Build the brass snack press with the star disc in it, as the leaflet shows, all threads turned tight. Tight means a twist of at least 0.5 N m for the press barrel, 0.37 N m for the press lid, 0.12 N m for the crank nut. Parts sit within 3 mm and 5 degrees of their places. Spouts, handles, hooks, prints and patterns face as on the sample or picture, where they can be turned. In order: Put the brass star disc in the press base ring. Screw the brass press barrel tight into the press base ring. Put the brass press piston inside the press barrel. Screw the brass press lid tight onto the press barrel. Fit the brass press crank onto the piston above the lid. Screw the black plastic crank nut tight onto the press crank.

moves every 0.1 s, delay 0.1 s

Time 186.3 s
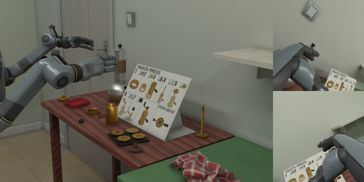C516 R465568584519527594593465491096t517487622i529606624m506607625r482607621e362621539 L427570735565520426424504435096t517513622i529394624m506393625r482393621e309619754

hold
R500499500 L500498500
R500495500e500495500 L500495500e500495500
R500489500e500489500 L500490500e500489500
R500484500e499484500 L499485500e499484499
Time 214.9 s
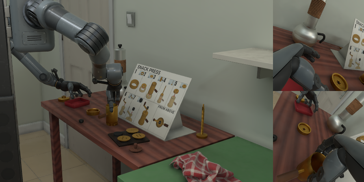C516 R472633654501600499495501600054t517508624i526578625m506579625r487540567e461539555 L423636719554547430421500439090t517507624i528401625m506400625r487460566e318552743

Rt500515499i500494499m500492498r500500498
Rt501525497i499489498m500489497r500500497
Rt502527496i499487498m500488497r500500497
Rt502527495i499485497m500485496r500500497
Rt502527495r500500497
Rr500500497
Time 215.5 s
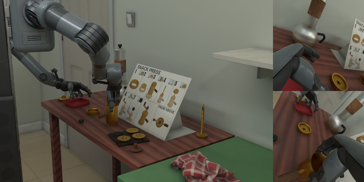C516 R472633654501600499495501600049t517512624i526577625m506578624r487540563e461539556 L423636719554547430421500439090t517507624i528401625m506400625r487460566e318552743

Rr500500497
hold
Rr500501498
hold
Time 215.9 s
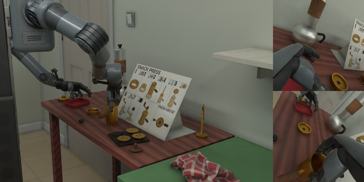C516 R472633654501600499495501600049t517511624i526576624m506577624r487541558e461539556 L423636719554547430421500439090t517507624i528401625m506400625r487460566e318552743

hold
Rr500501498
hold
R500499500
R500494500
R499487501500499500500
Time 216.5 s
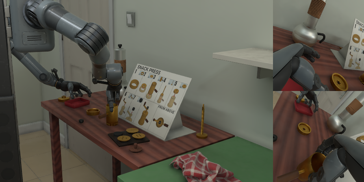C516 R472633654501600499495501600049t517511624i526576624m506577624r487542556e461539555 L423636719554547430421500439090t517507624i528401625m506400625r487460566e318552743

R495480507500494500500
R491477513500490500500
R487482520500486500500
R484491523500483500500e522490527
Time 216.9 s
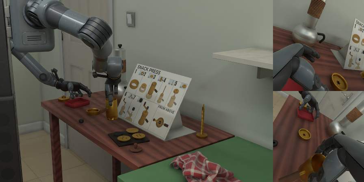C516 R468624659501600500482501598048t517511624i526574624m506578624r487542556e466533559 L423636719554547430421500439090t517507624i528401625m506400625r487460566e318552743

R483495525500481500500
R483495524500481500500i499490498m500484496r500501500
R483496524499481500500
R483496524500482500500
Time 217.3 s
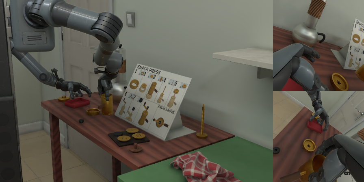C516 R462623669501600500458501591048t517511624i526573624m506578625r486543556e473531569 L424636719554547430421500439090t517507624i528401625m506400625r487460566e318552743

R482495524500482500500
R483495524500482500500
R483496524500482500500
R483496524500482500500
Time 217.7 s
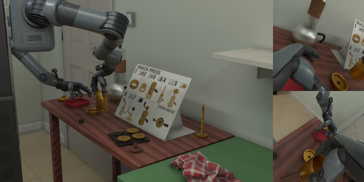C516 R455621680501600500435501576048t517512624i526573624m506578625r486543556e479530584 L423636719554547430421500439090t517507624i528401625m506400625r487460566e318552743

R483496524500481500500
R484496524500482500500
R484500522500483500500
R486505519500485500500
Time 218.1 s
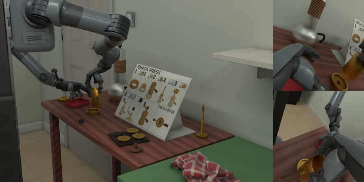C516 R447621691501600500415501553048t517512624i526573624m506578625r486543556e481534602 L423636719554547430421500439090t517507624i528401625m506400625r487460566e318552743

R491510512500491500500
R496511505500496500500
R499507500
hold
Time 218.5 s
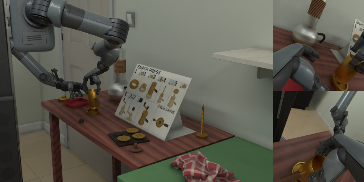C516 R444625695500600500411500545048t517512624i526573624m506578625r486543556e479538608 L423636719554547430421500439090t517507624i528401625m506400625r487460566e318552743

hold
R500499500
hold
hold
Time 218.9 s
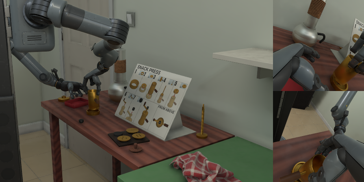C516 R444625695501600500411501545048t517512624i526573624m506578625r486543556e479538608 L423636719554547430421500439090t517507624i528401625m506400625r487460566e318552743

R499500498498500499500
R497502496497500499500
R497505497
R497506498498500499500e500500504
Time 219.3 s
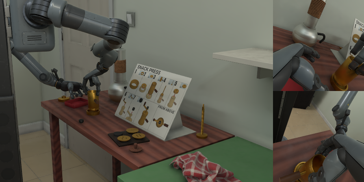C516 R443626693501600497411502545048t517512624i526573624m506578625r486543556e479538609 L424636719554547430421500439090t517507624i528401625m506400625r487460566e318552743

R499506498e500500505
R500505499e499502503
R500504500e499502501
Re500500501
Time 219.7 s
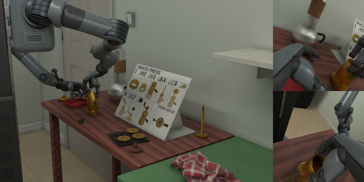C516 R443628693502600496411504545048t517511624i526573624m506578625r486543556e479539610 L423636719554547430421500439090t517507624i528401625m506400625r487460566e318552743

R500502499500500500500
hold
hold
R499503500499511500500t503532494i499489499m500482495
